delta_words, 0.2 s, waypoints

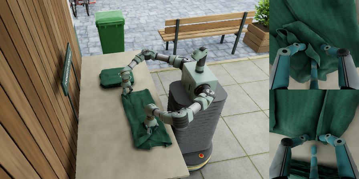R -126 1295 1457, 0 100 0, -100 0 1, 35, tips 0 -26 147, 22 13 147, -22 13 147. L 77 1292 996, 0 100 0, 99 0 17, 47, tips 0 30 147, 30 -18 146, -25 -15 147. Base. Camera 2117, -2 65 76, 100 4 0

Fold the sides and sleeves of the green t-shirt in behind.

R up 4 open 1t500500500i501501500m500500500 L right 12 away 1 open 3t500501500i502499500m499500500 B500500500
